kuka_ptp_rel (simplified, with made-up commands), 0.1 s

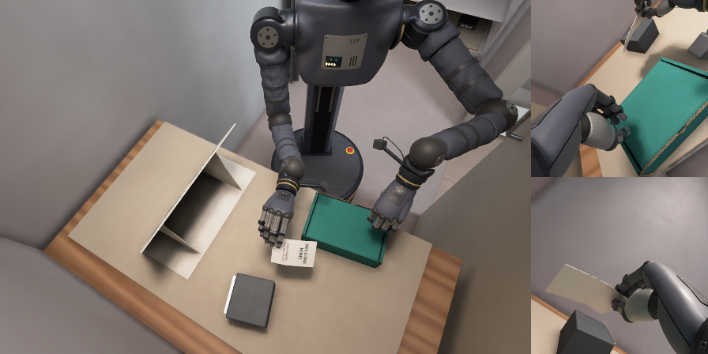R joints 16 -4 -10 103 -55 -30 45, 671 -190 1001, 86 -22 -47, 45 -12 88, 0, tips 15 44 123, 22 54 125, 4 54 125, -13 50 122, -28 52 109. L joints 69 35 -63 101 59 -71 24, 589 78 983, 5 -1 -100, -81 58 -5, 11, tips 15 -34 124, 21 -60 125, 4 -61 126, -12 -61 122, -28 -63 109. Torso joints 679. Base. Camera 884 -162 1782, -46 -8 -89, -4 100 -7

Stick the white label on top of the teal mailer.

R: PTP_REL {A1 -0.58, A2 0.08, A3 -4.23, A4 0.44, A5 -4.77, A6 -4.46, A7 3.88}
L: PTP_REL {A1 1.20, A2 -0.67, A3 0.26, A4 -4.36, A5 4.25, A6 -0.47, A7 -6.98}
L: GRIP(12.2)
